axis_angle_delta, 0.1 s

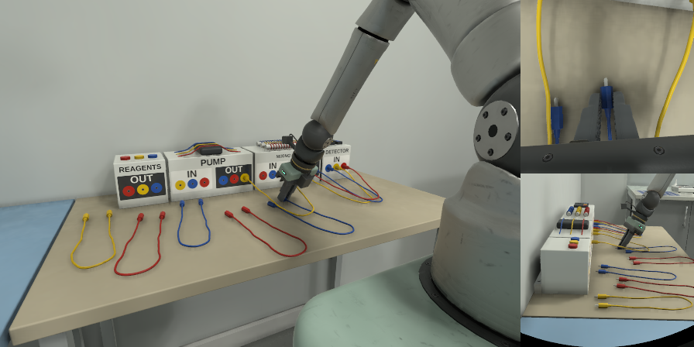R 616 -84 798, 49 12 -87, 23 -97 0, 12. Camera -57 323 1072, 87 -42 -25, -44 -90 1

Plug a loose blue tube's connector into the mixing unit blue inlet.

position: 0.1 0.0 1.4; rotation: 0.00 0.00 -1.00 1.0; gripper: 0.0
